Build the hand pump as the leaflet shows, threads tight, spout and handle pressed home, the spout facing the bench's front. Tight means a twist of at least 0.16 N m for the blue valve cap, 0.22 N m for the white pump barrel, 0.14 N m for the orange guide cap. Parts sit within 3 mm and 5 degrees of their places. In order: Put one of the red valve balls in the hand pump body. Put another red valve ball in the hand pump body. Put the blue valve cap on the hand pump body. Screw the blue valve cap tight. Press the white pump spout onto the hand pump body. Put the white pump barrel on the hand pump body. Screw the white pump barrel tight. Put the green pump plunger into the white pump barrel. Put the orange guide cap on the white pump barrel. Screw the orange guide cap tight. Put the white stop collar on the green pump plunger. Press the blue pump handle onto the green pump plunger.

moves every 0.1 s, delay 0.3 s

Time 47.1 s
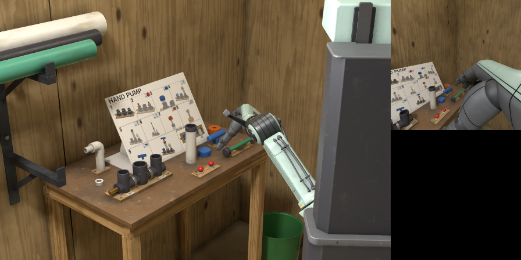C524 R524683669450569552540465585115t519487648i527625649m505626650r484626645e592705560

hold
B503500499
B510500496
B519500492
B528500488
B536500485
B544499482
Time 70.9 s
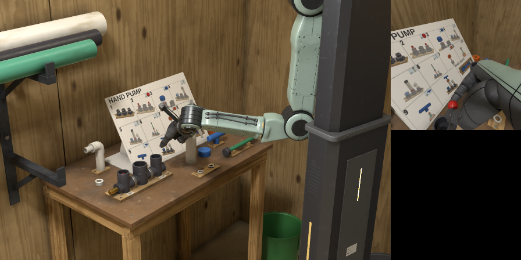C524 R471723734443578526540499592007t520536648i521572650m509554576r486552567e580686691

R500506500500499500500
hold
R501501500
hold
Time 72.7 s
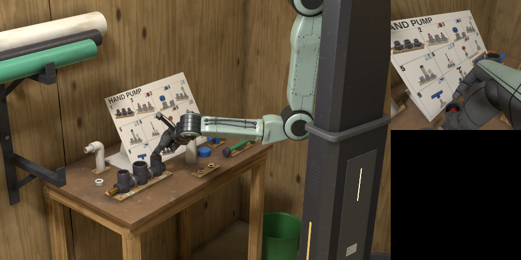C524 R465728731439577519529500596018t519529648i520580650m509553579r486550570e581686691

R504488499m500500503
R502494500m500500503
Rm500501502
hold
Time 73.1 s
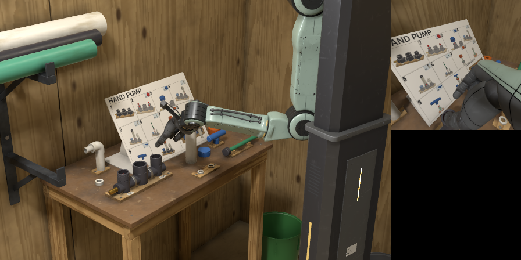C524 R469718730439577519529500596018t519530648i520582651m508552586r486548578e584686691

hold
Rt500499500i500502500m500500501
Rt500490502i501512502m499501514
Rt500475503i503526502m498512538
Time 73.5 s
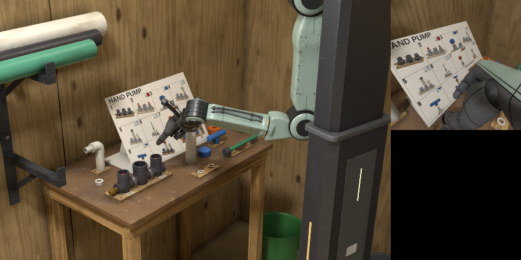C524 R470716730439577519529500596018t519530648i520582651m508553589r486549580e584686691

Rt500464500i507535499m498545554
Rt500467497i509530497m498568544
Rm502553520
Rm502532503
Rm502513499
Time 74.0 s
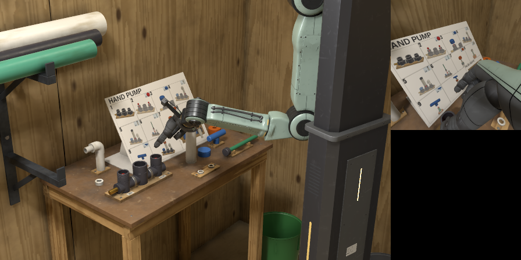C524 R470716730439577519529500596060t519507651i523608653m506565629r486549580e584686691

Ri501501500m501507500
hold
hold
R500496502500498499500t500507501i500497500m500495500
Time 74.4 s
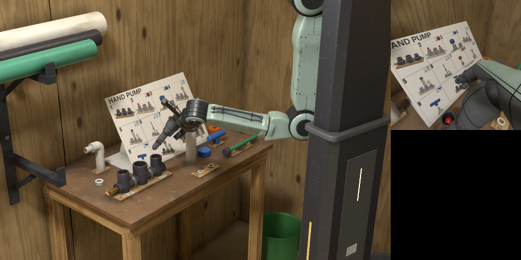C524 R470716730439577519529500596115t519487648i530624650m508623650r486549580e584686691

R501491504500496498500t500511501i500493500m500492500
R504485508501493496500t500513501i500490500m500489500
R506479511502490495500t500511500i500490500m500489500
R509475516503488493500t500511500i500490500m500489500
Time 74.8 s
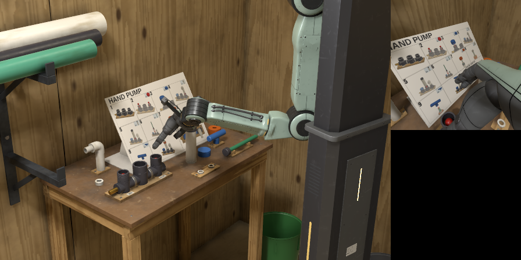C524 R470715730439578518527499596112t519491648i531622650m508623650r486549580e584686691

R512474521503486492500t500511500i500490500m500489500
R515475523503486492500t500511500i500489500m500489500
R517478524503486492500t500510500i500489500m500489500
R520483525503485492500t500503500i500494500m500495500
